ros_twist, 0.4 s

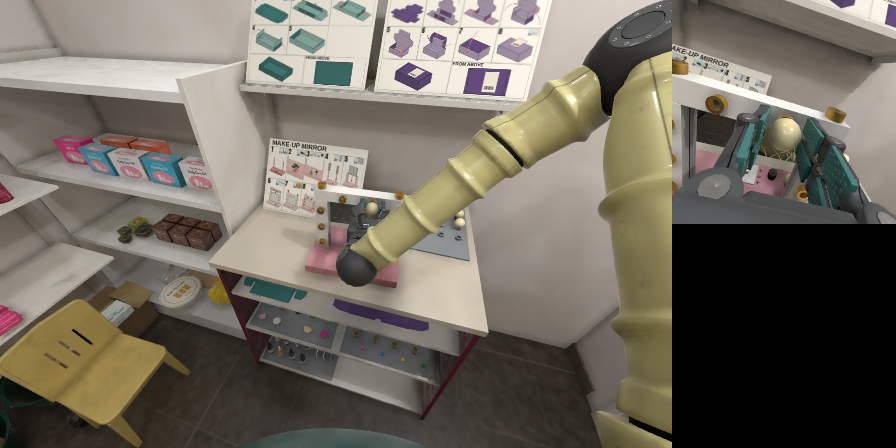R 731 -62 247, 98 -19 -9, -19 -98 1, 43. Base. Camera 136 4 676, 78 4 -63, 5 -100 0

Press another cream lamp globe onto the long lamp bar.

twist: {linear: {x: -0.030, y: 0.008, z: -0.001}, angular: {x: 0.00, y: 0.00, z: 0.00}}
gripper: {position: 0.043}
cmd_vel: {linear: {x: 0.000, y: 0.000}, angular: {z: 0.000}}
